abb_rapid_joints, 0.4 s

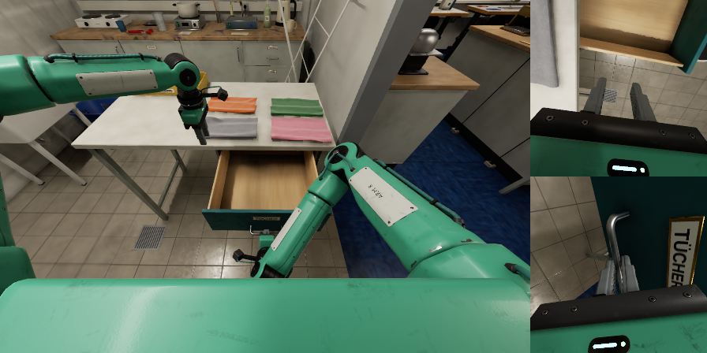R joints 73 -2 -137 120 -164 104 54, 374 -5 716, 78 0 -63, 63 0 78, 10. L joints 108 40 -110 96 103 -80 -38, 618 211 987, 0 0 -100, -100 1 0, 36. Torso joints 601. Base. Head 0 52. Camera 132 2 1385, 62 0 -79, 0 -100 0
T_ROB_R: MoveAbsJ [72.8,-1.5,-137.3,120.1,-164.3,104.3,53.9], vmax, fine, tool0;
T_ROB_R: g_MoveTo 9.8;
T_ROB_L: MoveAbsJ [108.3,39.6,-110.1,96.2,103.0,-80.2,-37.6], vmax, fine, tool0;
T_ROB_L: g_MoveTo 36.2;
Set_torso [600.8];
Set_base [0.0,0.0,0.0];
Set_head [-0.1,51.6];

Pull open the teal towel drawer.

T_ROB_R: MoveAbsJ [72.0,-2.4,-137.8,121.1,-163.8,105.9,55.0], vmax, fine, tool0;
T_ROB_R: g_MoveTo 0.3;
T_ROB_L: MoveAbsJ [108.3,39.7,-110.1,96.2,103.0,-80.3,-37.5], vmax, fine, tool0;
Set_base [0.1,0.0,0.0];
Set_head [0.0,51.6];
